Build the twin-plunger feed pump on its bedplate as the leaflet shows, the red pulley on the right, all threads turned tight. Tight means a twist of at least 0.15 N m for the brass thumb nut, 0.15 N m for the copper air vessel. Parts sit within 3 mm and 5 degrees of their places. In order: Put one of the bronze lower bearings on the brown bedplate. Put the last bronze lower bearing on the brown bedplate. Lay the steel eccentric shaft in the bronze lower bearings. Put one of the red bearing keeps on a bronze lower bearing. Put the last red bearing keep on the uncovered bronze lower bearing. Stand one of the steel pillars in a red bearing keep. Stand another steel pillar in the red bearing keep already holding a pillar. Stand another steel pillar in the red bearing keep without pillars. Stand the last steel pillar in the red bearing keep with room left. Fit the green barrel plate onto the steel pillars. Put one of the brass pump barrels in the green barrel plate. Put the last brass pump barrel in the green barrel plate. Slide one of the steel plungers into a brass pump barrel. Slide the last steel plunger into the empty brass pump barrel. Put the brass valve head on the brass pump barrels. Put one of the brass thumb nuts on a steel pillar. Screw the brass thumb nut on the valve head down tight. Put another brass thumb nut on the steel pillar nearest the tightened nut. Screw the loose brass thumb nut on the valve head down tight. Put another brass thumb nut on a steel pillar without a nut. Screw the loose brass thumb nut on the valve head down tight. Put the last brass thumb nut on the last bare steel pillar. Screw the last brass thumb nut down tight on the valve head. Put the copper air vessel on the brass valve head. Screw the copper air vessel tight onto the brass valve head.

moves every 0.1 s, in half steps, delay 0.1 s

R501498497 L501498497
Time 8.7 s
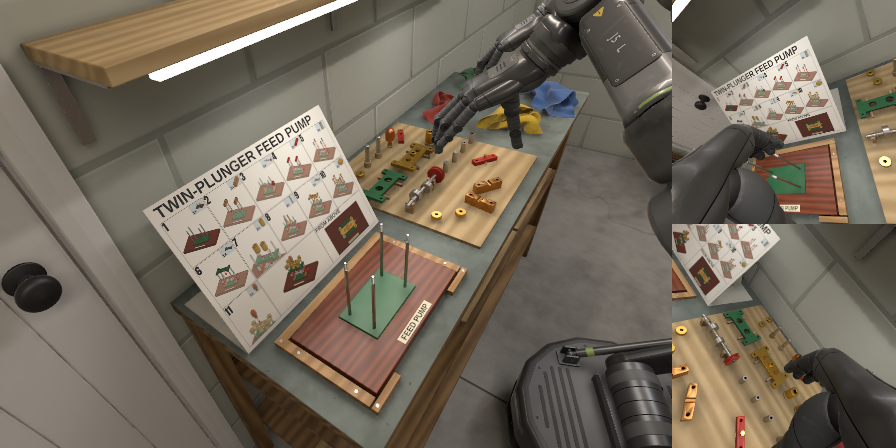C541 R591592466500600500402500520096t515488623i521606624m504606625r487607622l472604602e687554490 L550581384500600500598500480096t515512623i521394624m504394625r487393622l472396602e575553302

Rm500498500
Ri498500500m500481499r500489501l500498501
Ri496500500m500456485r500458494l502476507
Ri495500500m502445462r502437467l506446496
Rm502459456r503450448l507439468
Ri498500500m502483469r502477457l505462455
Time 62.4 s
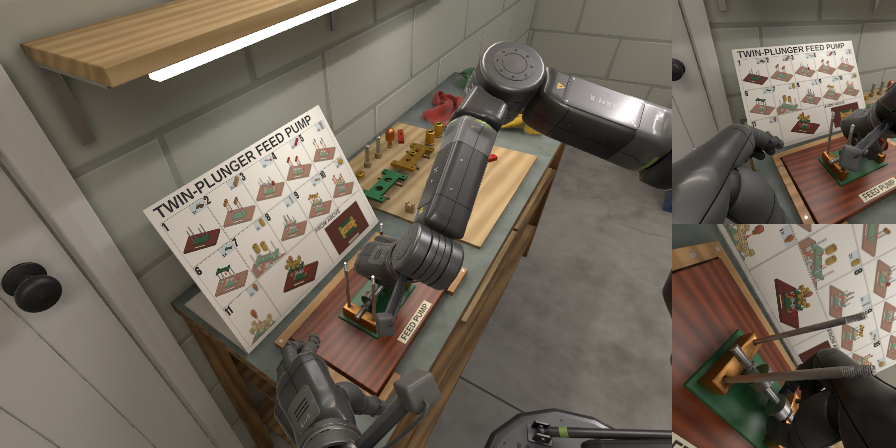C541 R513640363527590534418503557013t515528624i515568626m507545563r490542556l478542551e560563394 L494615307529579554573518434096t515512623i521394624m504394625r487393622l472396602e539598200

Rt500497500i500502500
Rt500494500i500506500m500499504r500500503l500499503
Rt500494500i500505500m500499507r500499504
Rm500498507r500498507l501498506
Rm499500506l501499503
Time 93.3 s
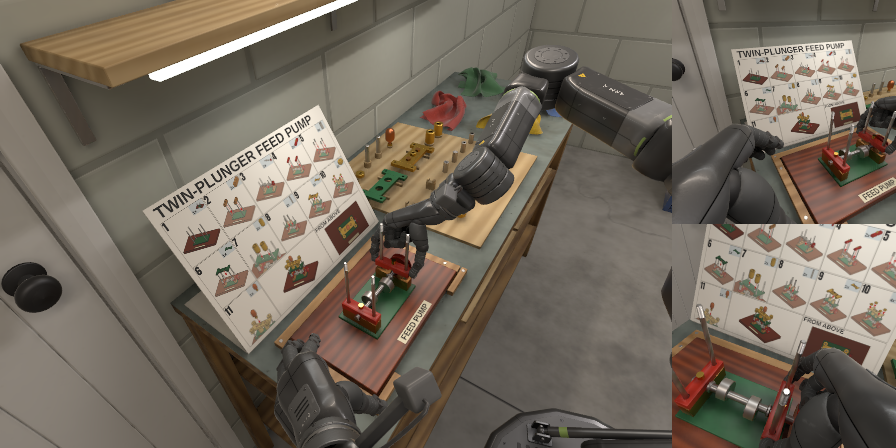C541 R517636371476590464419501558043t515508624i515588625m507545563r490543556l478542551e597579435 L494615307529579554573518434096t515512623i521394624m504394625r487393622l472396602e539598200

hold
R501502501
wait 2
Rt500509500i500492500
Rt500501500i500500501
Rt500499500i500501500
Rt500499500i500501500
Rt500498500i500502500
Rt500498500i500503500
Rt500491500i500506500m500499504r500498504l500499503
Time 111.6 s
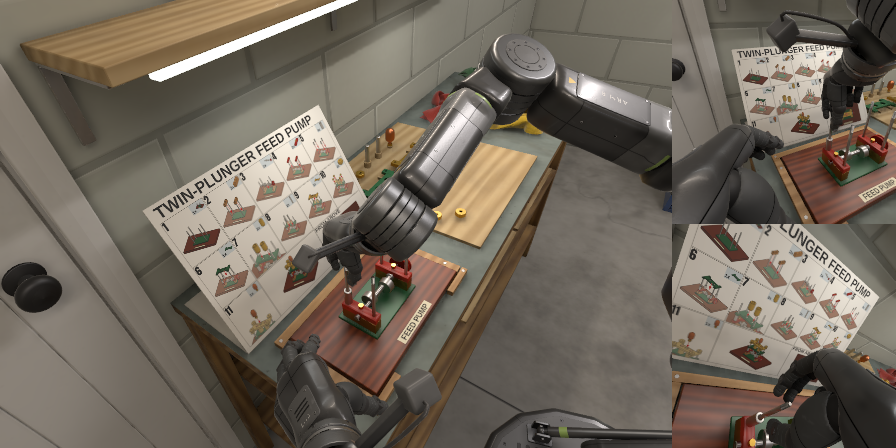C541 R495614352499600507455493589024t515527624i523566625m507566625r490541566l478539559e559556385 L494615307529579554573518434096t515512623i521394624m504394625r487393622l472396602e539598200

R558466594
R567486608500502500500
R568494609
R568494606e570500592
R568496606e579502589
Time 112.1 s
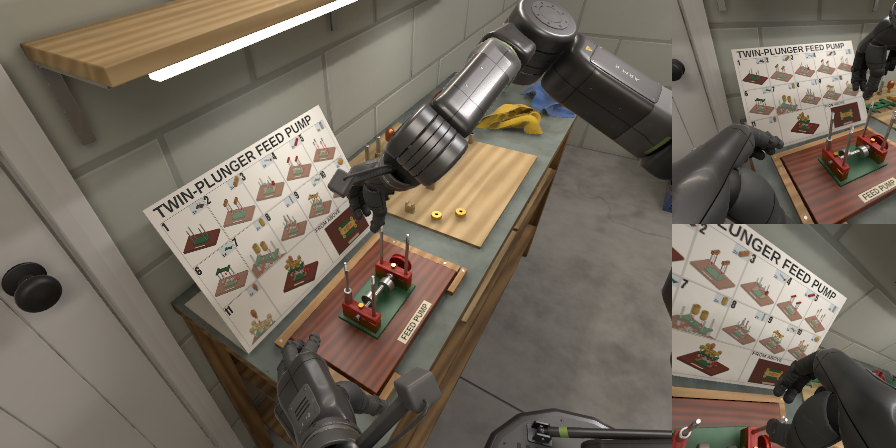C541 R509605374498600507456493589024t515527624i523566625m507566625r490541566l478539559e575550409 L494615307529579554573518434096t515512623i521394624m504394625r487393622l472396602e539598200

R568496606500502500500e586506584
R568500609e590516583
R568502609500502500500e592526577
R567504608e598530571
R568508606e602534564
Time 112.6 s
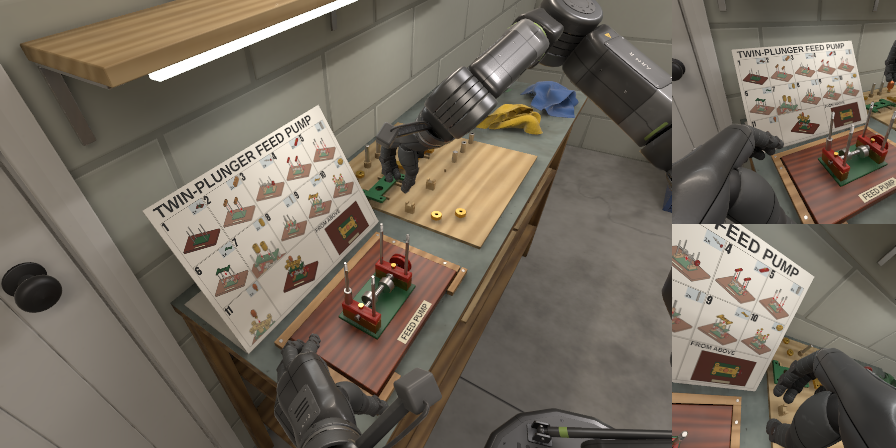C541 R525605400498600506456493590024t515527624i523566625m507566625r490541566l478539559e598555429 L494615307529579554573518434096t515512623i521394624m504394625r487393622l472396602e539598200

R567510605500502500500
R567510608
R567516605
R567518605501502501500
R567522605
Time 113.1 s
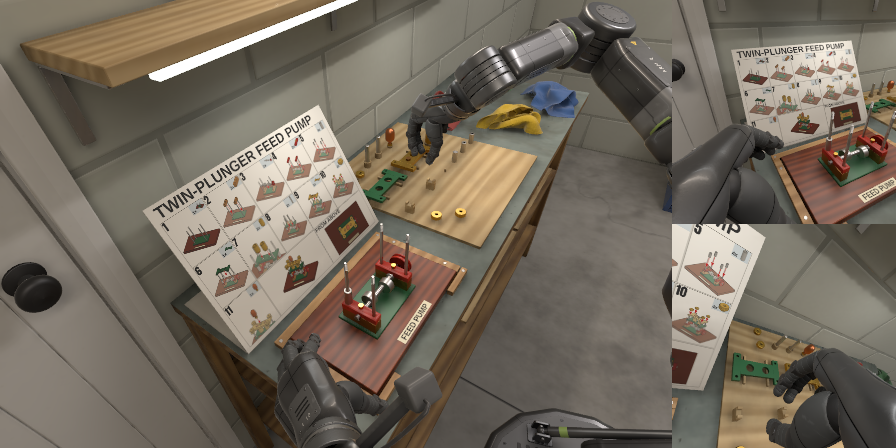C541 R540608425498600506457494590024t515527624i523566625m507566625r490541566l478539559e623567440 L494615307529579554573518434096t515512623i521394624m504394625r487393622l472396602e539598200

R565522603
R565524603
R567526602500502500500
R565528603
R567528602
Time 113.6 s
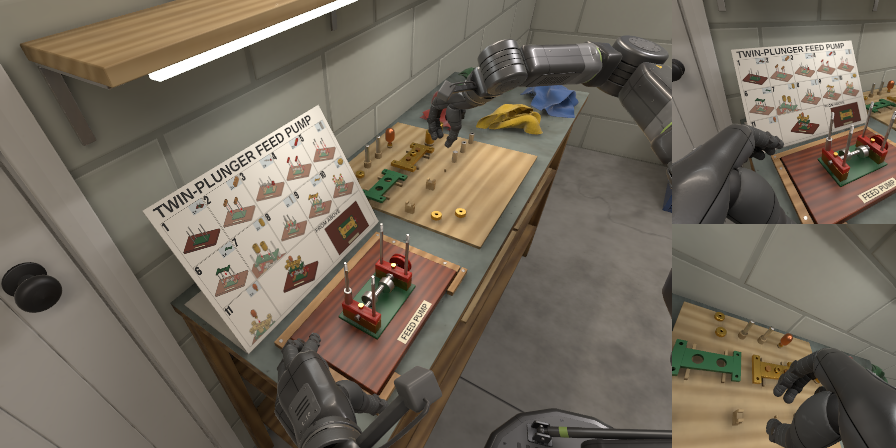C541 R556615450497600506458494591024t515527624i523566625m507566625r490541566l478539559e646584442 L494615307529579554573518434096t515512623i521394624m504394625r487393622l472396602e539598200

R564532599501502501500
R562540595e560556479
R551548580e546546483
R538556559e533538484
R523558534e524520489
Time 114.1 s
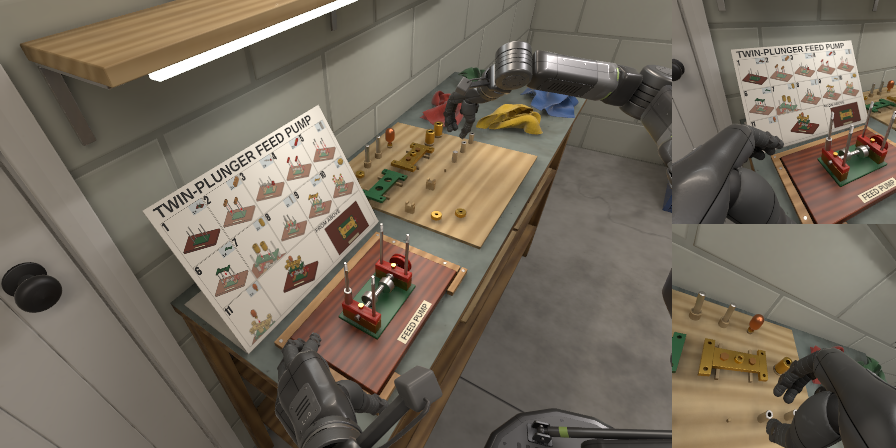C541 R569623471497600506459494591024t515527624i523566625m507566625r490541566l478539559e657594439 L494615307529579554573518434096t515512623i521394624m504394625r487393622l472396602e539598200

R512556516e515514492
R507542504e510506495
R503520500e506506497
hold
hold
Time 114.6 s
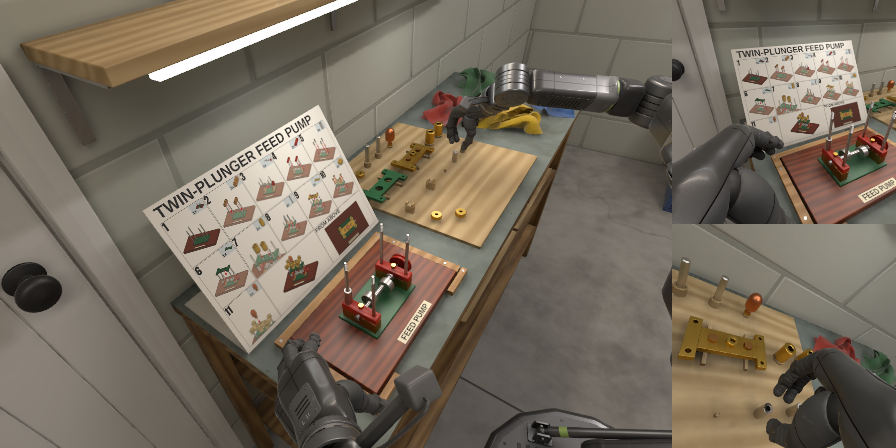C541 R572635476497600506459493591024t515527624i523566625m507566625r490541566l478539559e661598437 L494615307529579554573518434096t515512623i521394624m504394625r487393622l472396602e539598200

hold
hold
hold
R498496496
hold
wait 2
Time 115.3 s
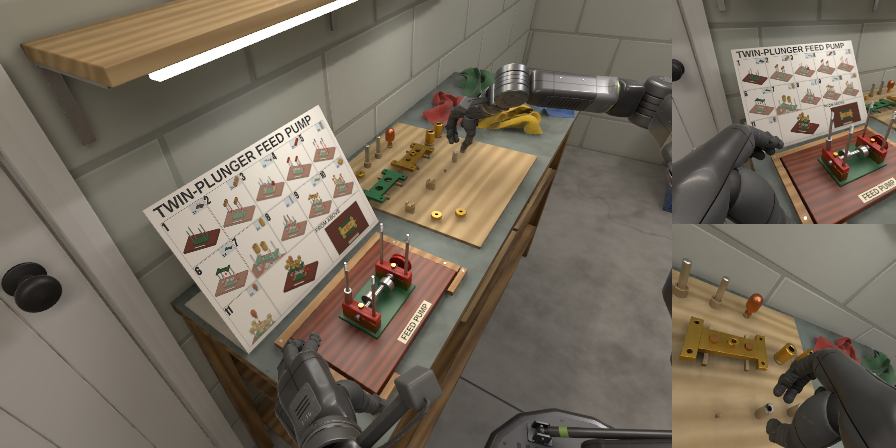C541 R572635476497600506459493591024t515527624i523566625m507566625r490541566l478539559e661597437 L494615307529579554573518434096t515512623i521394624m504394625r487393622l472396602e539598200

R499510504500502500500
R495522509
R495530509501502499500
R497530503
R500528500
R501524499
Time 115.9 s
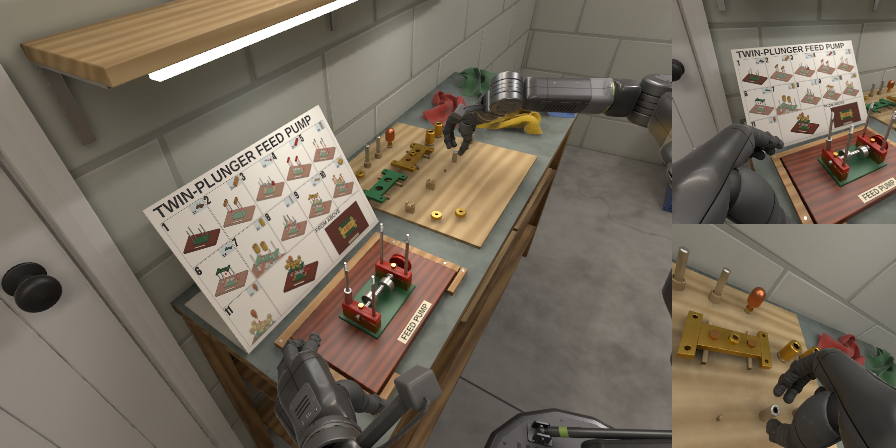C541 R571640478498600507460493591024t515527624i523566625m507566625r490541566l478539559e660596437 L494615307529579554573518434096t515512623i521394624m504394625r487393622l472396602e539598200

R501514499
hold
hold
hold
Rt500502500i500497500m500498500
Rt500505500i500495500m500496500
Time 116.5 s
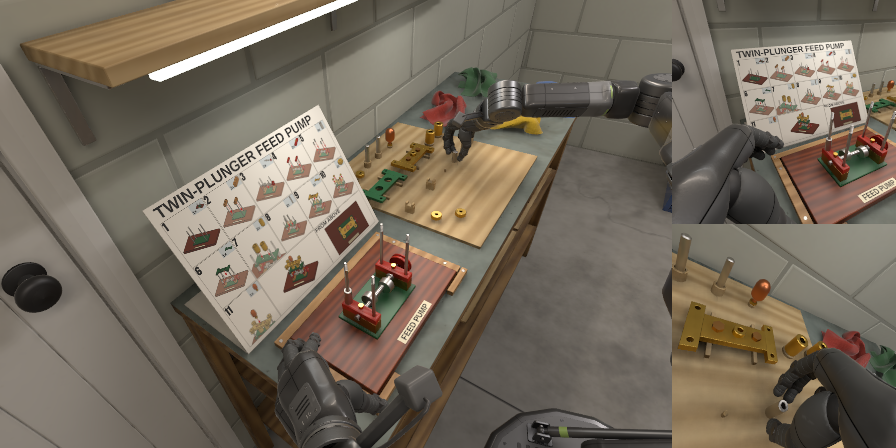C541 R571644478498600507460493591023t515528624i523566625m507566625r490541566l478539559e660596437 L494615307529579554573518434096t515512623i521394624m504394625r487393622l472396602e539598200

Ri500495500m500496500
Rt500504500i500495500m500496500
Rt500504500i500495500m500496500
Rt500504500i500495500m500496500
Rt500504500i500495500m500496500
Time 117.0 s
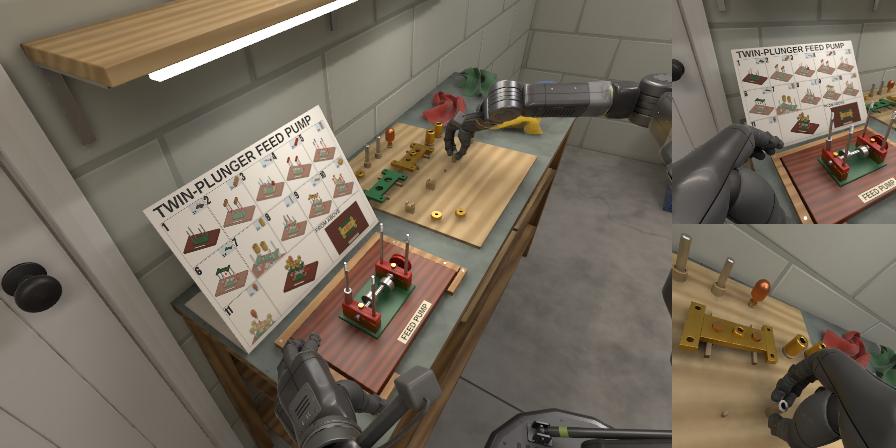C541 R571644478498600507460493591010t515534624i523559626m507560625r490541566l478539559e660596437 L494615307529579554573518434096t515512623i521394624m504394625r487393622l472396602e539598200

Rt500504500i500494500m500495500
Rt500501500i500498500m499500500
Rt500506498i499498499m499498499r500500499l501500499
Rt501511496i499497498m499497498r500500497l501500497
Rt501512496i499495498m500495498
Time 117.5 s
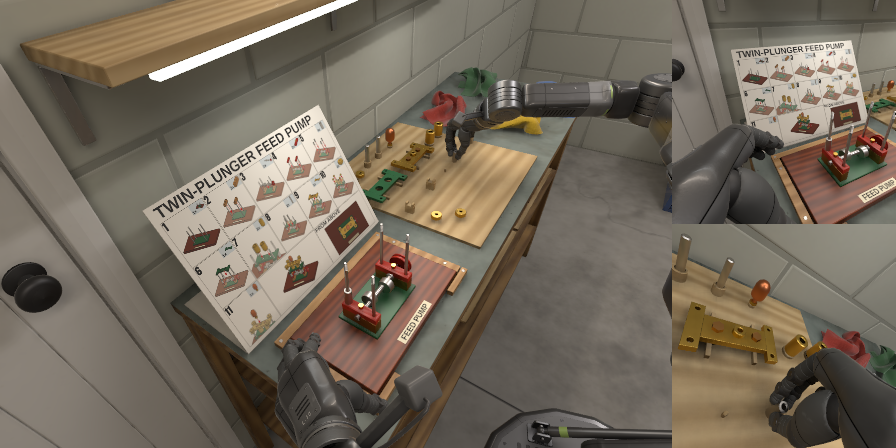C541 R571644478498600507460493591006t515536624i524556626m506558625r490541565l479539559e660596437 L494615307529579554573518434096t515512623i521394624m504394625r487393622l472396602e539598200

R500494497i499493497m500494497r500500497
R500486497r500500497l501500498
R500476497l501501498
R501468499r500500497l500500498
R501458496l500500498
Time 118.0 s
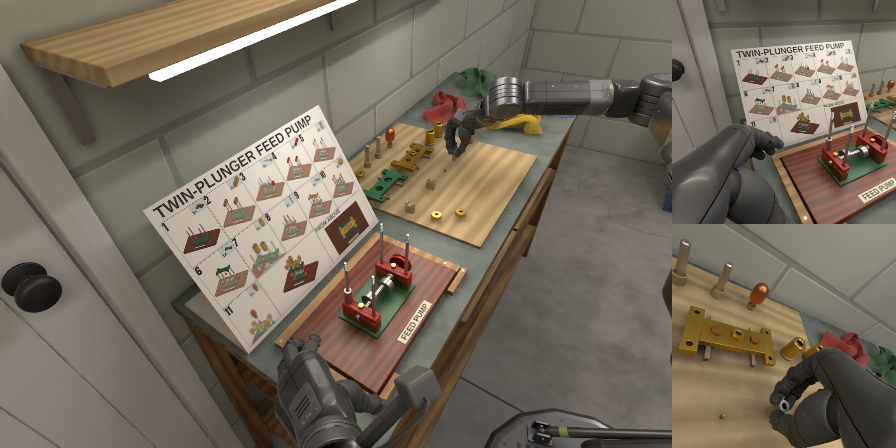C541 R571640477498600507460493591004t515537624i524555625m506558625r490540560l479540555e660596437 L494615307529579554573518434096t515512623i521394624m504394625r487393622l472396602e539598200

R495440487r500501497l500500498
R486424471
R472430439500498500500l500501498
R458448410r499501498
R449464390
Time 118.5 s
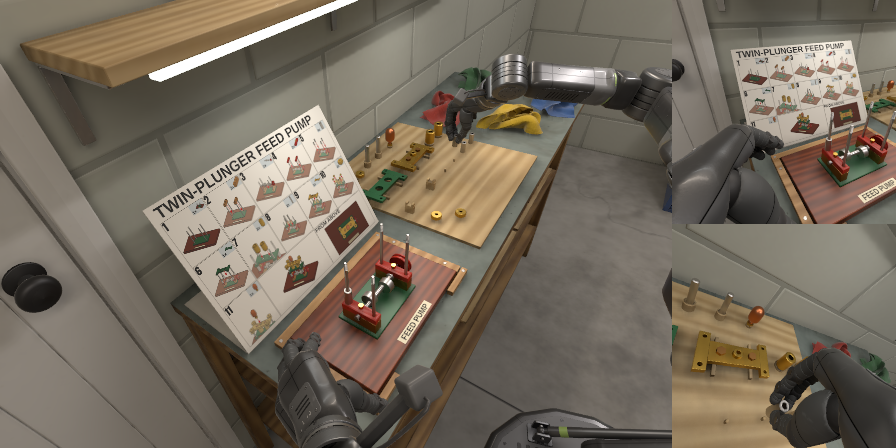C541 R567627470497600507460493591004t515537624i524555625m506558625r491541557l479541552e658594438 L494615307529579554573518434096t515512623i521394624m504394625r487393622l472396602e539598200

R444470386
R446474385500498500500
R447474386
R447472386e413440506
R447472386499498499500e404434501
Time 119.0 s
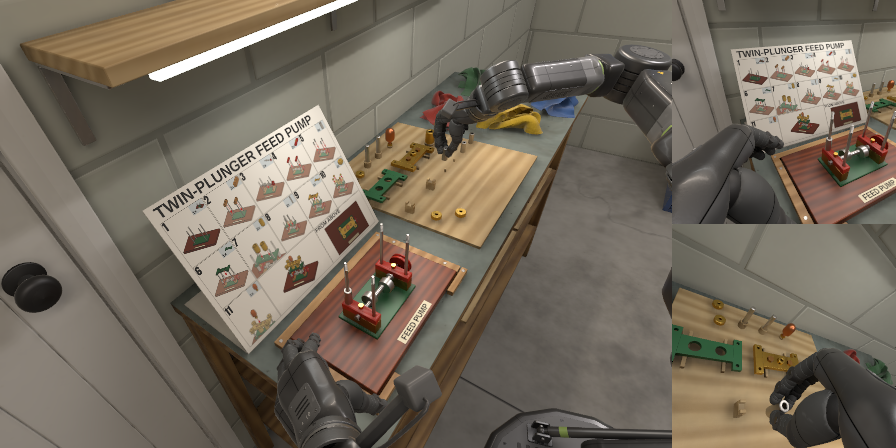C541 R553620441497600507459492591004t515537624i524555625m506558625r490542556l478541551e639580443 L494615307529579554573518434096t515512623i521394624m504394625r487393622l472396602e539598200

R447472386e398432493
R447472386e395432485
R449472387e391432473
R449470387500498500500
R447472386
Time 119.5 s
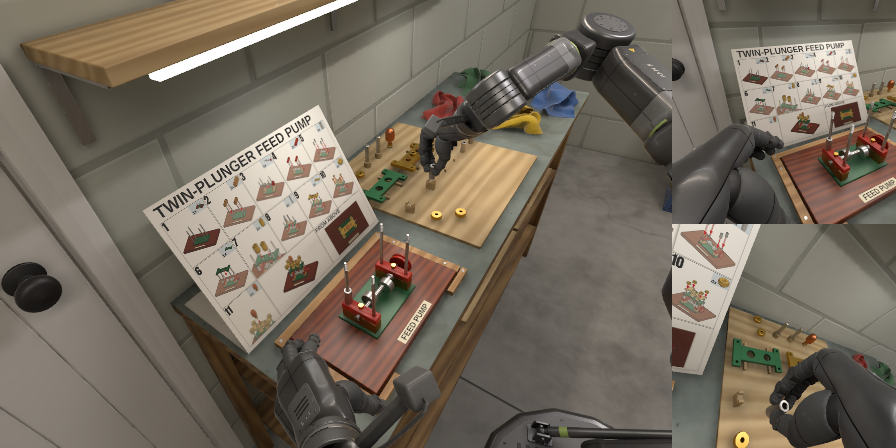C541 R540614414497600507458492590004t515537624i524555625m506558625r490542556l478541551e613564438 L494615307529579554573518434096t515512623i521394624m504394625r487393622l472396602e539598200

R447474386
R447474386497498500500e395452436
R447472386e405442423
R449470387499498501500e414438413
R449472387500498500500e421438403
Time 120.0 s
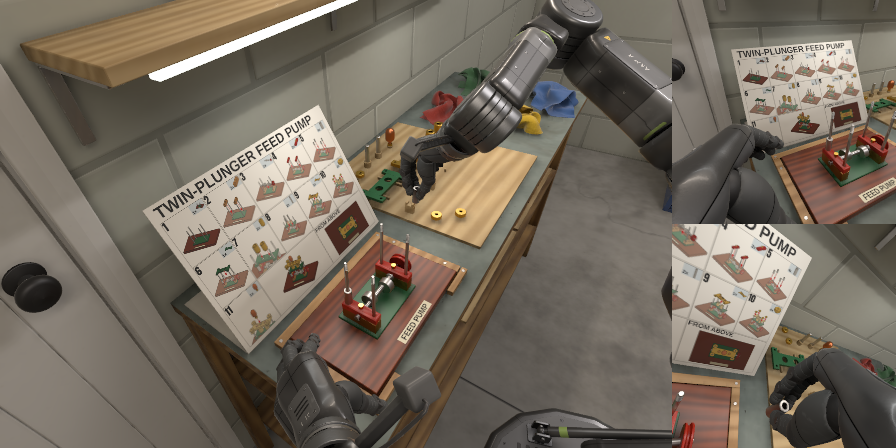C541 R528609390498600507457493590004t515537624i524555625m506557625r490542556l478541551e593554426 L494615307529579554573518434096t515512623i521394624m504394625r487393622l472396602e539598200

R449472387500498500500e428446398
R447472389e433456395
R447474389499498501500e436474398
R449474390
R450476392
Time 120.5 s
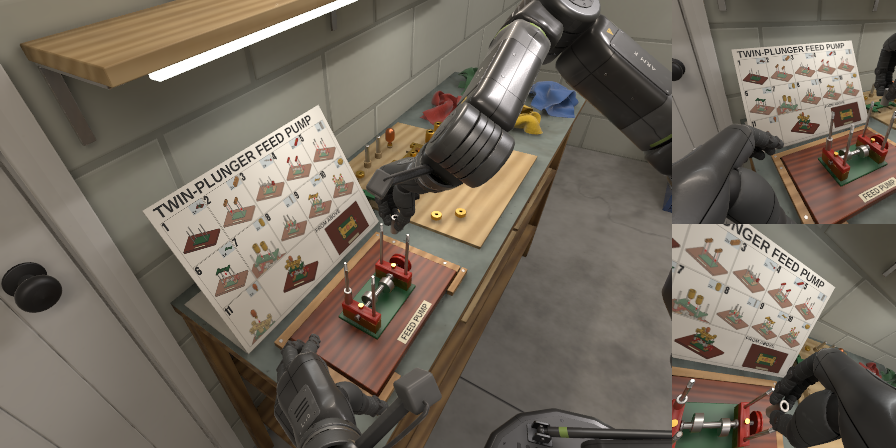C541 R514602360498600507456493589004t515537624i524555625m506557625r490542556l478541551e572542397 L494615307529579554573518434096t515512623i521394624m504394625r487393622l472396602e539598200

R453482397500498500500
R464502424
R480520454
R494520483
hold
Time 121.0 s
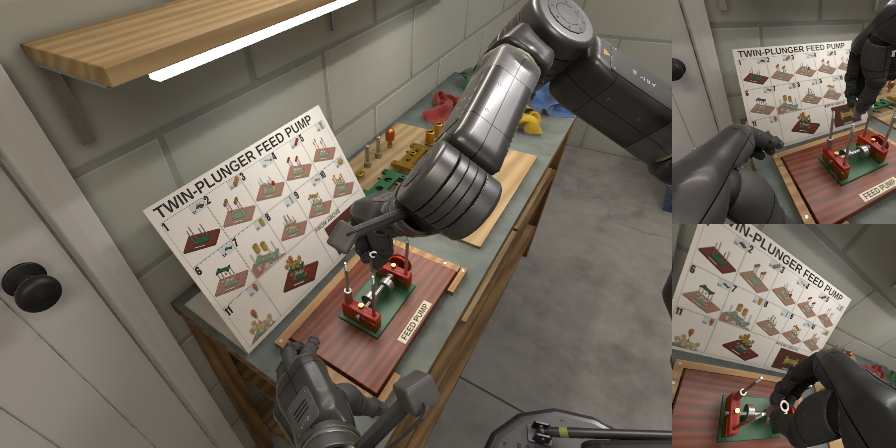C541 R506603343498600507455493589004t515537624i524555625m506557625r490542556l478541551e564545381 L494615306529579554573518434096t515512623i521394624m504394625r487393622l472396602e539598200

hold
hold
hold
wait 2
R503498506
hold
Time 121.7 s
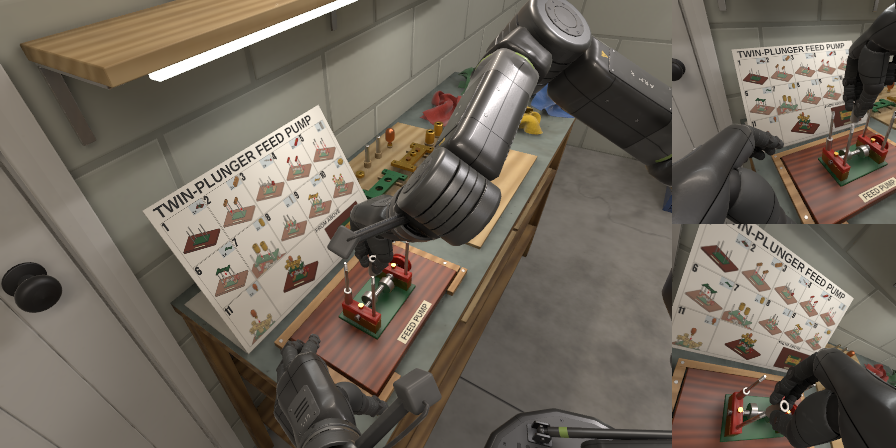C541 R506604343498600507455493589004t515537624i524555625m506557625r490542556l478541551e564545381 L494615307529579554573518434096t515512623i521394624m504394625r487393622l472396602e539598200

hold
hold
R501504501499500499500
R500512503498500496500e497502494
R500516503e494506495
R501514501
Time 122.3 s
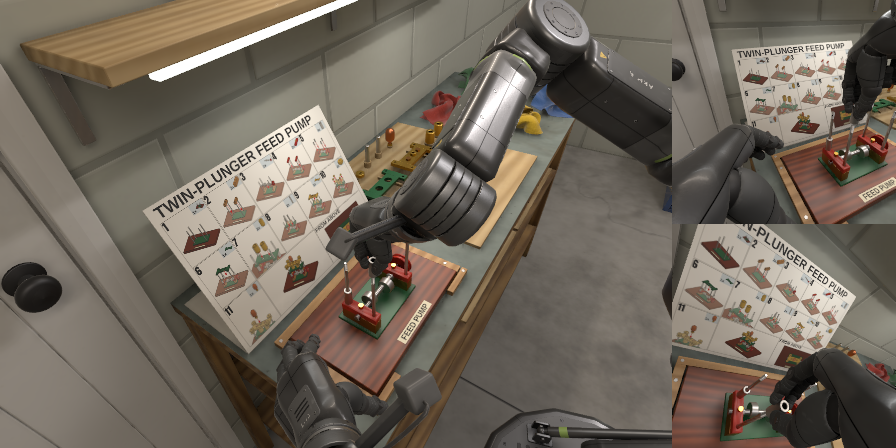C541 R506606344500600506455494589004t515537624i524555625m506557625r490542556l478541551e563545381 L494615307529579554573518434096t515512623i521394624m504394625r487393622l472396602e539598200

R503514500
R503516500
R501518501
R501518501
hold
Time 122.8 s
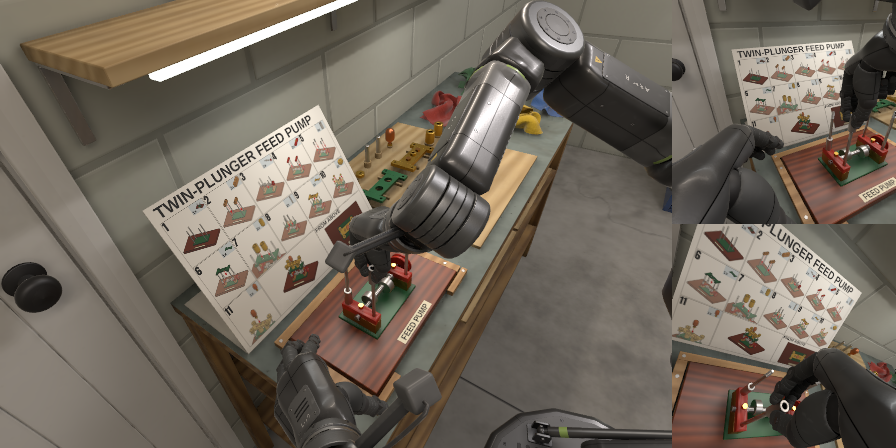C541 R505610344500600506455494589004t515537624i524555625m506557625r490542556l478541551e562548382 L494615307529579554573518434096t515512623i521394624m504394625r487393622l472396602e539598200

R504502501
R504498501
hold
hold
R501516501
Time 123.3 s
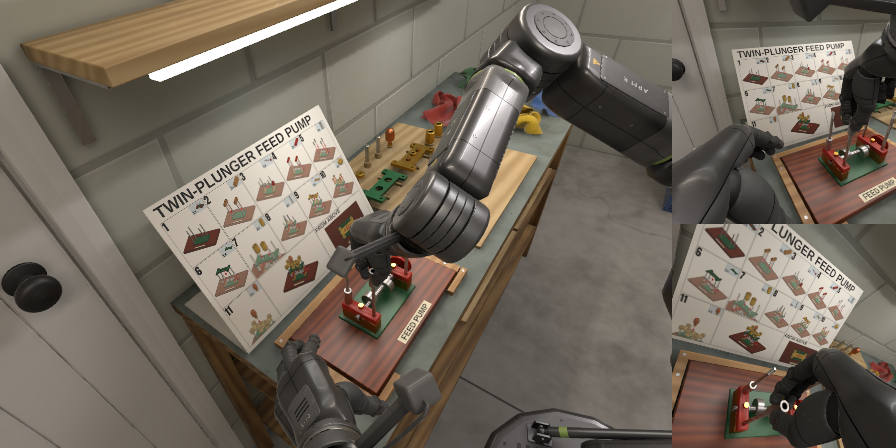C541 R506611344500600506455494589004t515537624i524555625m506557625r490542556l478541551e562548382 L494615307529579554573518434096t515512623i521394624m504394625r487393622l472396602e539598200

R501536501
R503550503
R503552503
R503552500e486524492
R503552500e487522491
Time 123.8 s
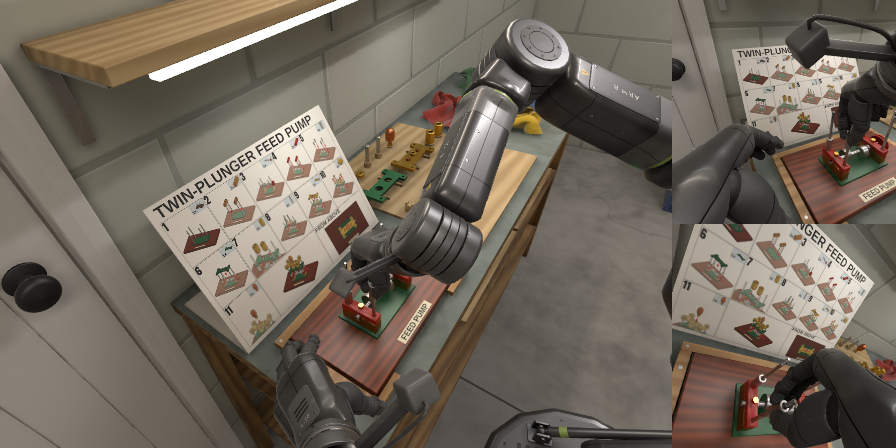C541 R506622344500600506455494589004t515537624i524555625m506557625r490542556l478541551e559553382 L494615307529579554573518434096t515512623i521394624m504394625r487393622l472396602e539598200

R503544500
R503538503500500500500
R503526503
R503520503
hold
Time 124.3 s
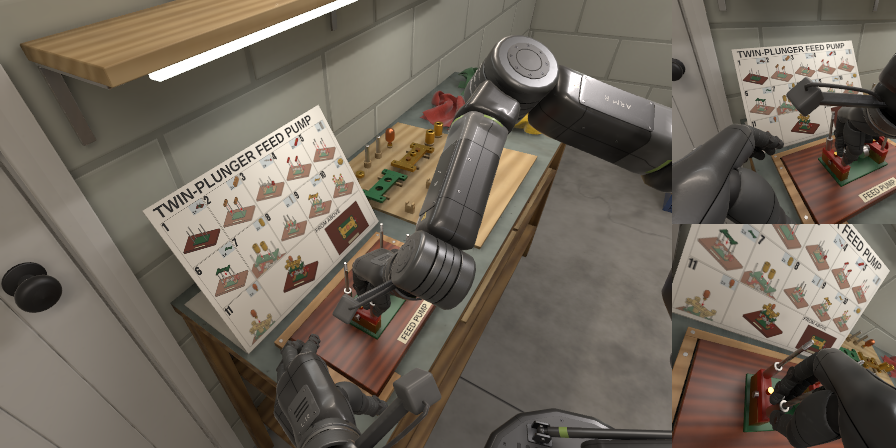C541 R506631344500600506455494589004t515537624i524555625m506557625r490542556l478541551e557558381 L494615307529579554573518434096t515512623i521394624m504394625r487393622l472396602e539598200

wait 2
Rt500505498i499497499m500497499
Rt499500500i500499500m500499500
Rt500499500i500501500m500501500
Rt500499500i500502500m500502500
Rt500498500i500503500m500503500
Rt500498500i500503500m500503500
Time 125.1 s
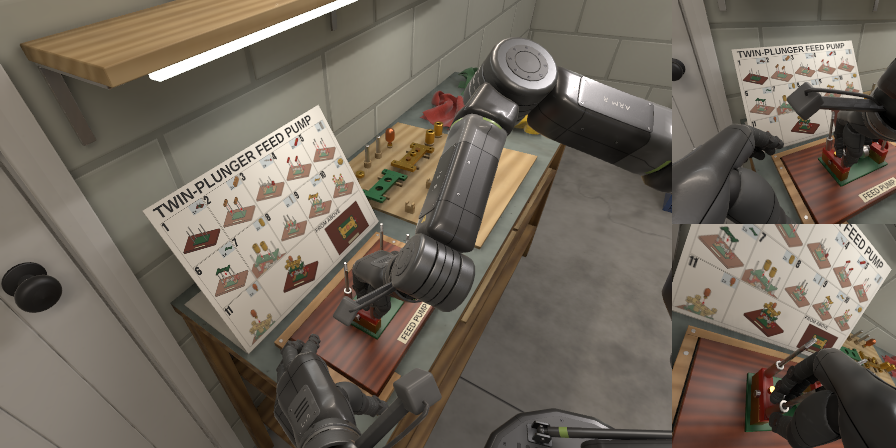C541 R506631344500600506455494589009t515535624i524557625m506560625r490542556l478541551e557558381 L494615307529579554573518434096t515512623i521394624m504394625r487393622l472396602e539598200

Rt500493500i500509500m500507500r500499504l500499503
Rm500505500
Rr500499507l501498504
Rm500501500l501499505
R503492500r500500504
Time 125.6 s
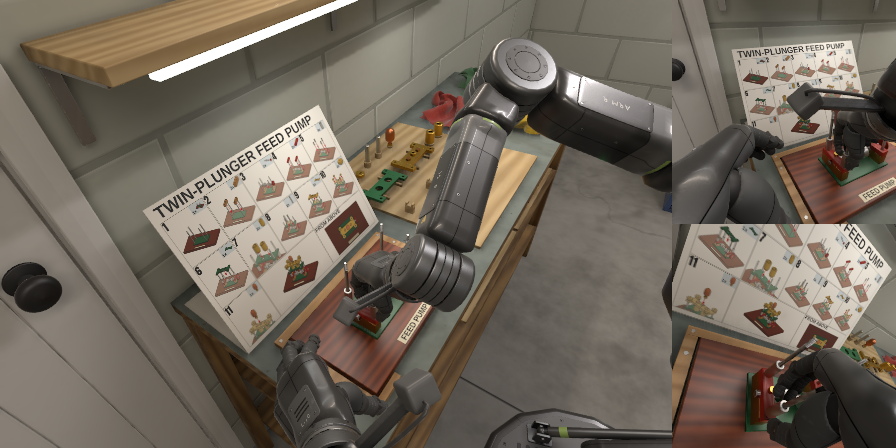C541 R506631344500600506455494589023t515528624i524566625m506566625r490540562l479539555e557558381 L494615307529579554573518434096t515512623i521394624m504394625r487393622l472396602e539598200

R503480500r500500502
R501456501r500500502l500500502
R501428501
R503404503e523454502
R505386507e528444499
